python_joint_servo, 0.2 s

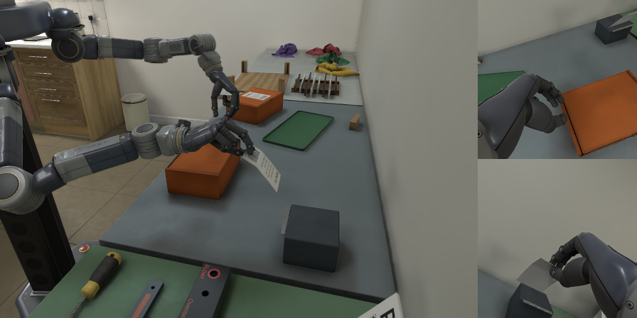R joints 55 50 -72 85 -40 -34 83, 702 -337 201, 84 -21 -50, 48 -13 87, 0, tips 15 40 124, 24 51 125, 6 52 125, -10 42 56, -22 42 51. L joints 20 83 -75 64 81 -64 38, 625 2 159, -22 -38 -90, -96 22 14, 18, tips 15 -30 125, 24 -64 125, 6 -64 125, -10 -40 66, -21 -39 59. Torso joints 569. Base. Camera 688 -992 539, -1 88 -48, 100 0 -1
right.servo_j([0.952, 0.875, -1.260, 1.477, -0.702, -0.589, 1.449])
right.gripper.move(0.000)
right.move_thumb(0.015, 0.040, 0.124)
right.move_index(0.024, 0.051, 0.125)
right.move_middle(0.006, 0.052, 0.125)
right.move_ring(-0.010, 0.042, 0.056)
right.move_little(-0.022, 0.042, 0.051)
left.servo_j([0.353, 1.449, -1.307, 1.117, 1.408, -1.110, 0.664])
left.gripper.move(0.018)
left.move_thumb(0.015, -0.030, 0.125)
left.move_index(0.024, -0.064, 0.125)
left.move_middle(0.006, -0.064, 0.125)
left.move_ring(-0.010, -0.040, 0.066)
left.move_little(-0.021, -0.039, 0.059)
torso.move(0.569)
base.move(0.000, 0.000, 0.000)

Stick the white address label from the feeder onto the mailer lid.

right.servo_j([0.949, 0.811, -1.312, 1.613, -0.715, -0.716, 1.389])
right.move_thumb(0.016, 0.049, 0.120)
right.move_index(0.022, 0.045, 0.123)
right.move_middle(0.006, 0.046, 0.122)
right.move_ring(-0.011, 0.042, 0.056)
left.servo_j([0.353, 1.450, -1.307, 1.117, 1.408, -1.111, 0.664])
left.gripper.move(0.019)
left.move_index(0.024, -0.063, 0.125)
left.move_middle(0.007, -0.064, 0.125)
